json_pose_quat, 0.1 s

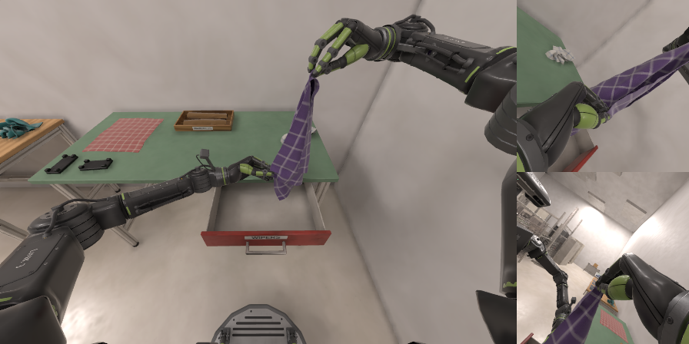R 515 -129 1314, -24 75 -61, -18 59 79, 0, tips 13 45 124, 21 50 126, 3 53 126, -13 47 121, -27 49 109. L 492 -40 1032, -37 -93 -1, -93 37 1, 0, tips 15 -42 125, 21 -52 126, 5 -49 125, -12 -47 122, -28 -49 109. Base. Head 0 45. Camera 106 -1 1421, 70 0 -71, 0 -100 0
{"right": {"position": [0.515, -0.129, 1.314], "rotation": [0.068, 0.134, -0.888, -0.435], "gripper": 0.000, "thumb": [0.013, 0.045, 0.124], "index": [0.021, 0.050, 0.126], "middle": [0.003, 0.053, 0.126], "ring": [-0.013, 0.047, 0.121], "little": [-0.027, 0.049, 0.109]}, "left": {"position": [0.492, -0.040, 1.032], "rotation": [0.585, 0.400, -0.587, 0.393], "gripper": 0.000, "thumb": [0.015, -0.042, 0.125], "index": [0.021, -0.052, 0.126], "middle": [0.005, -0.049, 0.125], "ring": [-0.012, -0.047, 0.122], "little": [-0.028, -0.049, 0.109]}, "base": [0.000, 0.000, 0.000], "head": [-0.001, 0.786]}

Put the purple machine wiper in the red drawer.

{"right": {"position": [0.515, -0.133, 1.309], "rotation": [0.066, 0.125, -0.894, -0.426], "thumb": [0.018, 0.073, 0.110], "index": [0.019, 0.033, 0.118], "middle": [0.005, 0.042, 0.121]}, "left": {"position": [0.493, -0.030, 1.034], "rotation": [0.565, 0.428, -0.566, 0.420], "thumb": [0.018, -0.074, 0.109], "index": [0.019, -0.032, 0.117], "middle": [0.004, -0.041, 0.121], "little": [-0.027, -0.050, 0.109]}}
